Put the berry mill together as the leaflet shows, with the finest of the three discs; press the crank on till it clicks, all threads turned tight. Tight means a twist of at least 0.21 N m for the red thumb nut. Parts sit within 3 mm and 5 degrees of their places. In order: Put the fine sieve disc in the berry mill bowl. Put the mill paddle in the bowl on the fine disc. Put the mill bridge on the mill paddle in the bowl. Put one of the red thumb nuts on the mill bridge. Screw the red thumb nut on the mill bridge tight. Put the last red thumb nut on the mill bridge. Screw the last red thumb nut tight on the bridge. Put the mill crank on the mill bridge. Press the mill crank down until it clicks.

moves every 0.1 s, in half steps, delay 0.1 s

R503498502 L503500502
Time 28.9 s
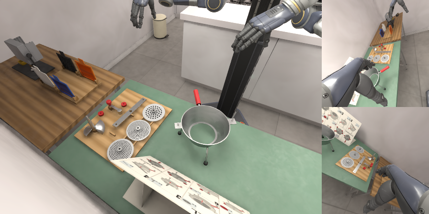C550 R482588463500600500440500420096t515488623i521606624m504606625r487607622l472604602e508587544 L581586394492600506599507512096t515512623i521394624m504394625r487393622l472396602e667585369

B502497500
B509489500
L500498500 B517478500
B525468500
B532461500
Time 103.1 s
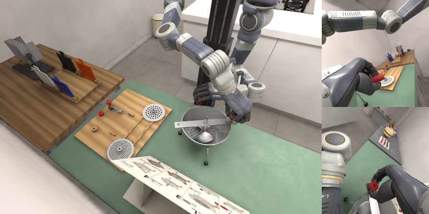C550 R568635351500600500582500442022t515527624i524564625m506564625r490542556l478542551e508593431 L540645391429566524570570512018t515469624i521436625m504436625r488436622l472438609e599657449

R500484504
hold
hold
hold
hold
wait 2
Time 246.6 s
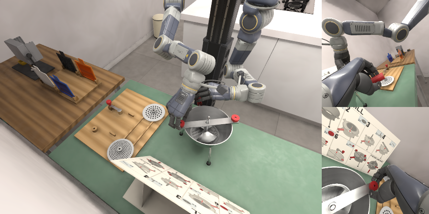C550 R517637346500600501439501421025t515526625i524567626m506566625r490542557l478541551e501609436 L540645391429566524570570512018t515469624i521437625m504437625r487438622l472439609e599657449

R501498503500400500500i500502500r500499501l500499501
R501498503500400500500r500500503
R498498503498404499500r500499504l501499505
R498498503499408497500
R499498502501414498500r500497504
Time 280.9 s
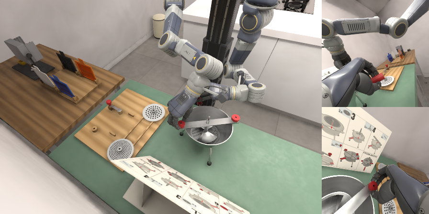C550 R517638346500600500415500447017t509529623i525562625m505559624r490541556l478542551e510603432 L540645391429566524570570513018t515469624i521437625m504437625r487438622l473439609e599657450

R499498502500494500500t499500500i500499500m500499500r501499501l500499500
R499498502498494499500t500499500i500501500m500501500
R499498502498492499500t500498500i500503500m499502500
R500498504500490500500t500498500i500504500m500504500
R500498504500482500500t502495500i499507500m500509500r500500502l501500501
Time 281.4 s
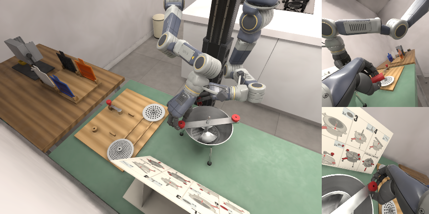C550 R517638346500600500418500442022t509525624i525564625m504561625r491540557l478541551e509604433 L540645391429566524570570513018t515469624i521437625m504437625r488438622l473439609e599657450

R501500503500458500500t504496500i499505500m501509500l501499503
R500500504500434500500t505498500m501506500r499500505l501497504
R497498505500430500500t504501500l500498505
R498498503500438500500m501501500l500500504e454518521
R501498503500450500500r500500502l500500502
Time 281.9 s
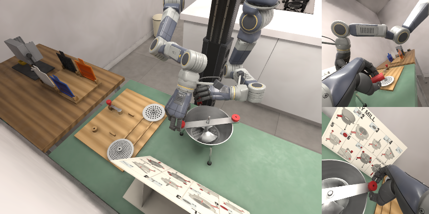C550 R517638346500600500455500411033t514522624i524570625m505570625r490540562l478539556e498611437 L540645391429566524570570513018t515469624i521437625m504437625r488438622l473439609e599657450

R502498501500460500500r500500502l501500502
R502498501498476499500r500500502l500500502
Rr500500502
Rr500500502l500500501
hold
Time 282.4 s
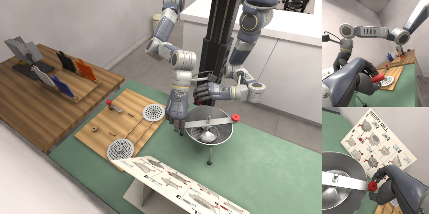C550 R517638346500600500478500403032t514523624i524570625m506571625r490540566l478539559e493613440 L540645391429566524570570512018t515469624i521437625m504437625r488438622l473439609e599657450

Rt501502500i500496500m500497500
R501498506t501503500m500496500
R503498507i500495500
Rt500503500i500495500m500496500
R501500506500504500500t500503501i499500500m500496501
R500500504500524500500
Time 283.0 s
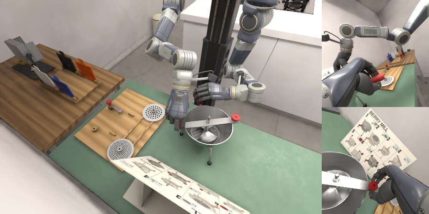C550 R517638346500600500477500403025t515526624i524566626m506566625r490540566l478539559e493613440 L540645391429566524570570512018t515469624i521437625m504437625r488438622l473439609e599657450

R501500503500544500500t500499500i499498499m501500500 Lt501489497m500503498r500502499l499501500
R501498503500554500500t501512497i499490498m500494497r500500499l501500499
R501498503500554500500t503525491i498484495m500488494r500500497l501500497
R501498503500554500500i498486496m499489495
R500498504500554500500t505524492i498486496m499489496r500500497
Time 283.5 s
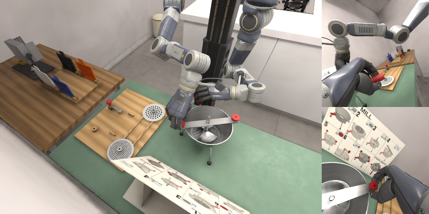C550 R517638346500600500435500424020t511529623i524564625m507564625r490540564l479539557e502609436 L540645391429566524570570512017t516470624i521437625m504437625r488438622l472439609e599657450

R498496503500550500500t508527490i498484495m499487495r500500497l501500497
R498496503500542500500t511530488i497483494m499485493
R500498504500526500500t513534486i496483494m499483492r500500497
R500496504r500500497l500500498
Rt515533485
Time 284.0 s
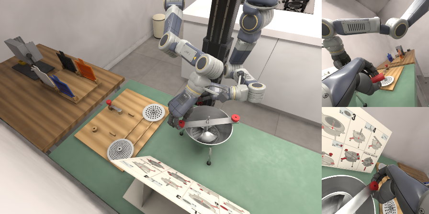C550 R517638346500600500415500447019t508530623i524562625m506564625r490540560l479539554e510604433 L541645391429566524570570512017t516470624i521437625m504437625r488438622l472439609e599657450

Ri497482493r500501498l500501498
R500498504500500500500t512526491i498486495m500487495
R500498504500498500500t504509498i499495498m500495498r500500501l500500501
R500498504500496500500t500499500i500501500m500501500
R501498503500494500500t499498500i499502500m499502500
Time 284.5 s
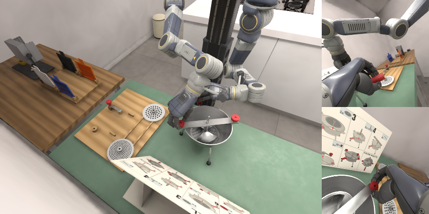C550 R517638346500600500416500446020t508529623i524563625m506564625r491540559l479540553e510604433 L540645391429566524570570512017t516470624i521437625m504437624r488438622l472439609e599657450

R500498504500494500500t500497500i499503500m500503500
R500498504500490500500t500496500i499504500m500504500
R500498504500482500500t504495501i500506500m500505500r500500502l500500502
R499498502500460500500t505497501m500503500l501499502e459518512
R499498502500436500500t506499501i500502500m500501500l501499503
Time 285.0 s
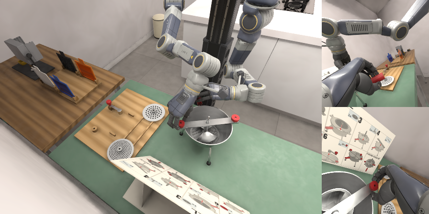C550 R518638346500600500424500435031t509523624i523569625m506570625r491540560l479539555e507606434 L540645391429566524570570512017t516470624i521437625m504437625r488438622l472439609e599657450

R498500503500430500500r500500502 Li500506498m500502499l501502500
R498498503500436500500l500500502
R497498505500448500500t501500500r500500502
R497498505500460500500t501500500r500500502l500500502
R497498505498478499500
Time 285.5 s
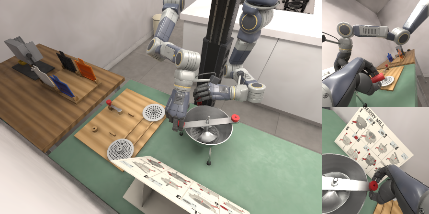C550 R517638346500600500471500404032t514523624i523570625m506571625r491540563l479538557e495613439 L540645391429566524570570512018t516470624i521437625m504437625r488438622l473439609e599657450

Rr499500502
Rl500501501
hold
Rt500505500i500496500m500496500
R501498503i500495500m500495500
Rt500505500i500495500
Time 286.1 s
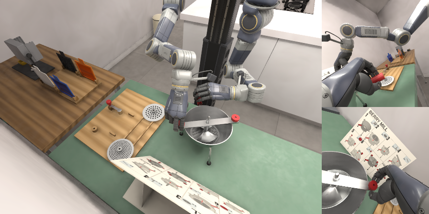C550 R517638347500600500477500403029t515525625i523569626m506569625r490540566l479539559e493614441 L540645391429566524570570512018t516470624i521437625m504437625r488438622l473439609e599657450

Rt501500500i500499500m500495500
Rm500495500
Rm500498500
Rt501515496i499492498m500495498r500501499l500500499
Rt502526491i499486496m500491495r500500497l501500497
R501500503500502500500t502524492i499487496
R501498503500522500500t503526491i498486496m500489495r500500497
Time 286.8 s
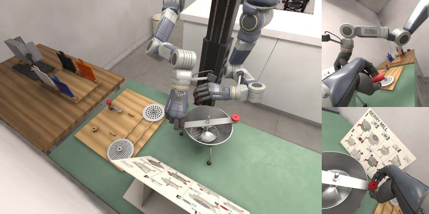C550 R517638347500600500477500403021t514529624i524566625m506564625r490540563l479539557e493614440 L540645391429566524570570512018t516470624i521437625m504437624r488438622l473439609e599657450

R501498503500544500500t504525492r500500497l501500498
R501498503500554500500t505526490m499488495l501500498
R500498504500556500500t508530489i497485495m499487494r500500497l500500498
R498498503500556500500t511533486i497483494m499485493r500501497l500500498e535468477
R496498502500556500500t512534485i497482493m499484492l500500498
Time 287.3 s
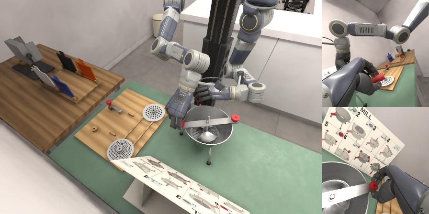C550 R517638347500600500439500421020t508530623i524565625m506564625r490540560l479539555e500611437 L541645391429566524570570512018t516470624i521437625m504437624r488438622l473439609e599657450

R498498503500550500500t514534485m499485493r500501498l500501498
R499496502500542500500r500501498
R499496502500526500500t517533486l500501499
hold
Rt520533485r500501499l500501499
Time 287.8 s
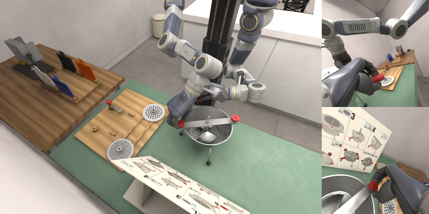C550 R517638347500600500415500447016t506531623i525562624m505562624r490541557l478540552e509604433 L541645391429566524570570512018t516470624i521437625m504437624r488438622l473439610e599657449

hold
Lm500501500l499502499
Rt521534485i495483494r499501499l500501499
Rt512518495i497491497m500493497r500501500
R501496503t499500500i500499500m500499500r500499500l500500501
R501494503t499499500i501501500m500501500r500499501l500499501
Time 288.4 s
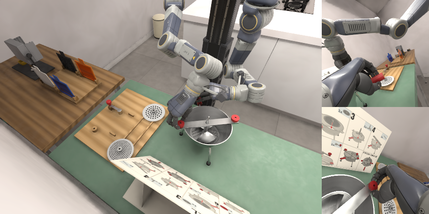C550 R517638347500600500415500447017t507531623i525563625m505562624r490543556l478542551e509604433 L540645391429566524570570512018t515470624i521437625m504437625r487438622l472439609e599657449

Rt500498500i501503500m500503500
Rt501497500i500504500m500504500
R500494504t504491500i500508500m500509500r500500502l501500501
R500488504t507488501i499510501m501511501r500500504l501499504
R500478504t507491501i499508500r500499503l501499503
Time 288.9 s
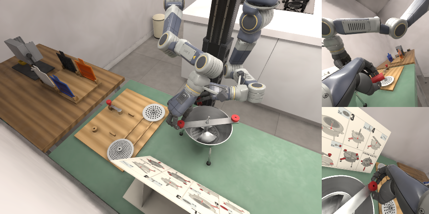C550 R517637347500600500415500447027t506526623i526568625m505567624r490541557l478541552e510603433 L540645391429566524570570512018t515469624i521437625m504437625r487438622l472439609e599657449

R500468504t505495501i498504500r500499506l501497504
R500462504t503499501l501498503 Ll501502500
R500458504t502500500i499501500r500500504
R501452503r500500502l500500502
R501456503r500500502
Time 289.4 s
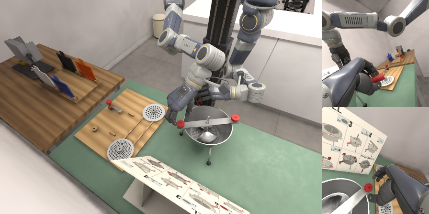C550 R517629347500600500415500447044t514517625i524576625m506576625r490540564l479538557e510599431 L540645391429566524570570512018t516469624i521437625m504437625r488438622l472439609e599657450

R500468504
R498480503l500501501
hold
hold
hold
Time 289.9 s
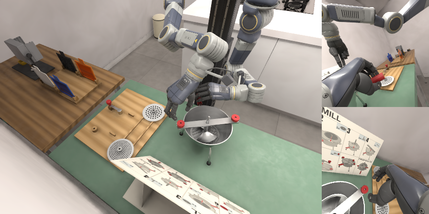C550 R517621347500600500415500447044t515517624i524576625m506576625r490540566l478539559e511595431 L540645391429566524570570512018t516470624i521437625m504437625r488438622l473439609e599657450

hold
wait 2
R477500519492496502500t501503500i500499500m500499500
R453502534481492505500t501508500i500497500m500497500r500500498l501500499
R434508546472492504500t500503500i500499500m500499500r500500499l501500500
R430512553469490504500t500498500m500501500r500500501e403584562
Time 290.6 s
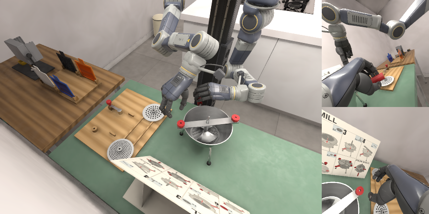C550 R510622350498600490417493444038t515522624i524575625m506574625r490540565l479539559e502602433 L541645391429566524570570512018t516469624i521437625m504437625r488438622l473439609e599657450

R426516555475488506500r500500501l500500501
R423522556485486505500t500497500
R420530554496488507500
R418536553502488508500
R419540551505488508500e455540573
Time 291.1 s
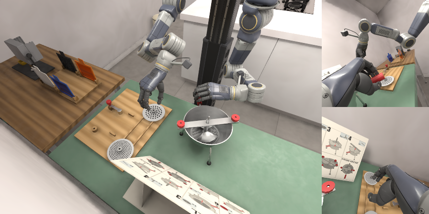C550 R488629364495597475425480438042t515518624i524575625m506576625r490540566l479539560e480623453 L540645391429566524570570512018t516469624i521437625m504437625r487438622l473439609e599657450

R419542551506488506500e460538576
R418542553505488508500e470538578
R420544554505486508500e479536579
R421544552505486508500e485532578
R419542551503488507500e491528575
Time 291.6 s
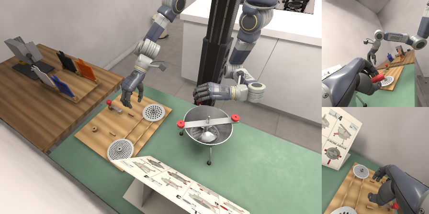C550 R465641378491597478435478428042t515518624i524575625m506576625r490540566l479539560e471634474 L540645391429566524570570512018t516469624i521437625m504437625r488438622l473439609e599657450

R422542550503490507500e496524568
R426540548506490506500
R437534541504490505500
R448528534502492504500
R460520527502494504500
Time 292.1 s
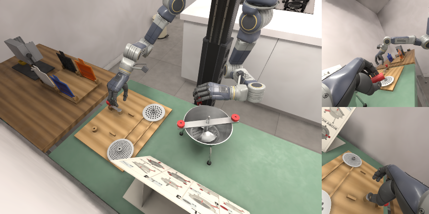C550 R445652390489597481443478421042t515518624i524575625m506576625r490540566l479539560e470640492 L540645391429566524570570512018t516469624i521437625m504437625r488438622l473439609e599657449

R471514520502496504500
R486508510501498503500
hold
hold
hold
hold
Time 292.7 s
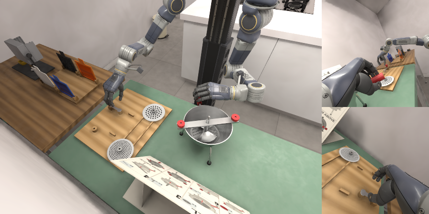C550 R440655393487597481446477419042t515518624i524575625m506576625r490540566l479539560e471641496 L540645391429566524570570512018t516469624i521437625m504437625r488438622l473439609e599657450

hold
R503498499
hold
R504498500
hold
R502498501
hold
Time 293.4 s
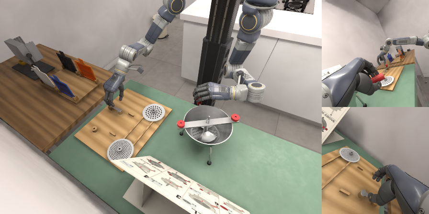C550 R440654393487597481446477419042t515518624i524575625m506576625r490540566l479539560e471641496 L540645391429566524570570512018t516469624i521437625m504437625r488438622l473440609e599657450

hold
Li500505499m500502499l500501499
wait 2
R502514501509500494500
R500530500517500487500
R499536497520500487500
R499536497520498487500
R498534499516498489500e486482482
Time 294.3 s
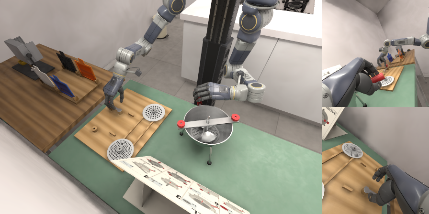C550 R440660393494599492445490417042t515518624i524575625m506576625r490540566l479539560e468639492 L540645391429566524570570512018t516469624i522437625m504437625r488438622l473439609e599657449

R500528500509500494500e492488490
R502528501504500498500
R502530501
R502528501500500500500
R502522501
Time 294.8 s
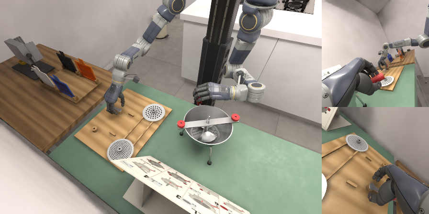C550 R440669393500600500445500416042t515518624i524575625m506576625r490540566l479539560e467637490 L540645391429566524570570512018t516469624i522436625m504437625r488438622l473439609e599657450

R502512501
hold
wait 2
Rt500505500i500496500m500496500
hold
Rt500505500i500496500m500496500
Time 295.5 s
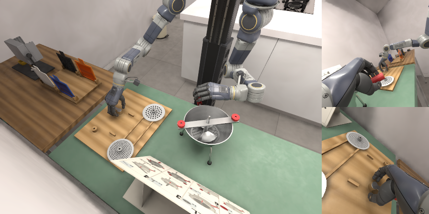C550 R440672393500600500445500416041t515519624i524575625m506575625r490540566l479539560e468638490 L540645391429566524570570512018t516469624i522436625m504437625r488438622l473439609e599657450

Rt500504500i500496500m500496500
Rt500504500i500496500m500496500
Ri500496500m500496500
Rt500504500i500496500m500496500
Rt500504500i500496500m500496500
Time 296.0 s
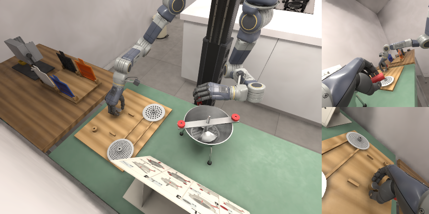C550 R440672393500600500445500416027t515526624i524568625m506568625r490540566l479539560e468638490 L540645391429566524570570512018t516469624i522436625m504437625r488438622l473439609e599657450

Rt500504500i500496500m500496500
Rt500504500i500496500m500496500
Rt500501500i500495500m500496500
Rt500499500i500501500m500496500
Rt500504499i500499499m500499499
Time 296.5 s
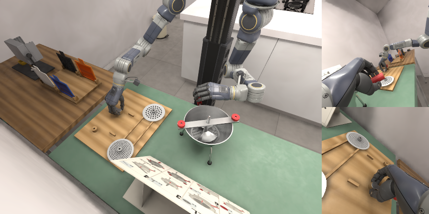C550 R440672393500600500445500416019t515529625i524563626m506563625r490540566l479539560e468638490 L540645391429566524570570512018t516469624i522436625m504437625r488438622l473439609e599657450

Rt501512497i499497499m500498499r500500498l500500498
Rt501518495i499492498m500495498r500500497l501500497
Rt501512496i499494498m500495498
Rt501511497i499493498r500500497l501501497
Rr500500497
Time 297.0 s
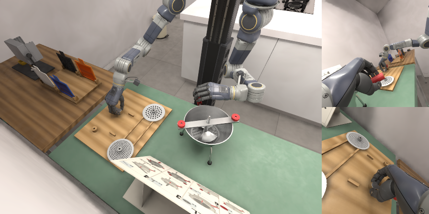C550 R440672393500600500445500416016t515531624i524563625m506562625r490540564l479539557e468638491 L540645391429566524570570512018t516469624i522436625m504437625r488438622l473439609e599657450

Rl500500498
Rr500500497l500500498
hold
R501490503t501512497r500501497l500501498 Lt500488497i499506498m500502500l499500500
R501474503
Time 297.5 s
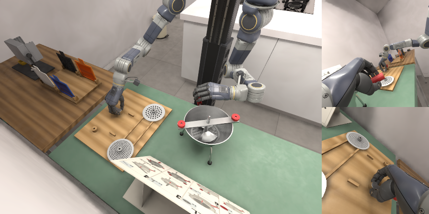C550 R440672393500600500445500416016t515531624i524562625m506562625r490540559l479540554e468638490 L540645391429566524570570512018t516469624i522436625m504437625r488438622l473439609e599657450

R502456501
R504440500r500501498l500501498
R518432494500498500500t501513496m500495498
R540428485500494500500t502514496i499492498m500494498
R561434477500488500500t502516495m500493497r499501499e482472468
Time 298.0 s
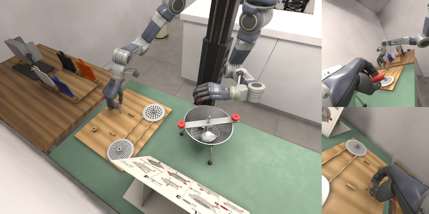C550 R443658392500600500446500416016t515531624i524562625m506562625r490542556l478541551e465635488 L540645391429566524570570512018t516469624i521436625m504437625r488438622l472439609e599657450

R577444470500484500500i498491497
R585450465500484500500t502516495r499502499
R589450463500482500500
R590450464500482500500
R589450466500482500500e503466446
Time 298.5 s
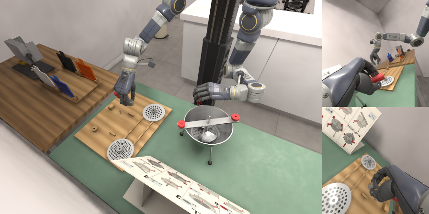C550 R464643383500600500459500409016t515531624i523562625m506562625r490543556l478542551e463628478 L540645391429566524570570512018t516469624i521436625m504437625r487438622l472439609e599657450

R588450465500484500500e506462445
R588452465500484500500e512462442
R588452465501482498500
R588452465500482500500
R590456464500482500500
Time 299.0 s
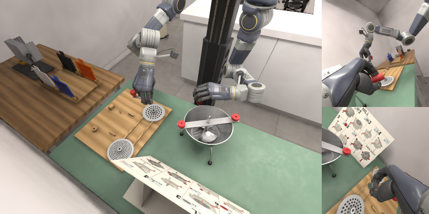C550 R488630373500600500475501403016t515531624i523562625m506562625r490543556l478541551e466619462 L540645391429566524570570512018t516469624i521436625m504437625r487438622l472439609e599657450

R592462465500482500500
R593468464498484499500
R594478462498484499500e539466451
R597484461500482500500
R597488461499482502500 Lt499489497m500503499l501501500
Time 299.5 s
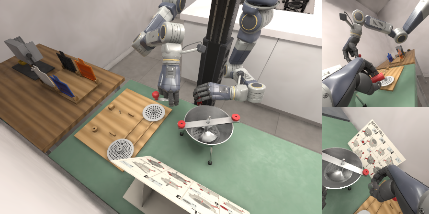C550 R514622362500600501491501400016t515531624i523562625m506562625r490543556l478541551e477609447 L540645391429566524570570512018t516469624i521436625m504437625r487438622l472439609e599657450

R596488463497484501500
R592490465498484499500
R583490469498486499500
R568492474498488499500
R549500481498490499500
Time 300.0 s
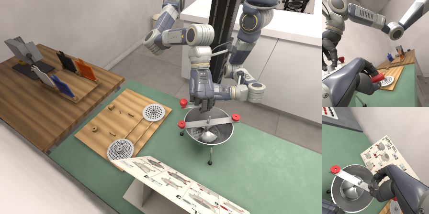C550 R539620352500600500506500400016t515531624i523562625m506562625r490543556l478541551e493602436 L540645391429566524570570512017t515469624i521436625m504437625r487438622l473439609e599657450

R530516490
R513526498500498500500
R503526502
R501516503
hold
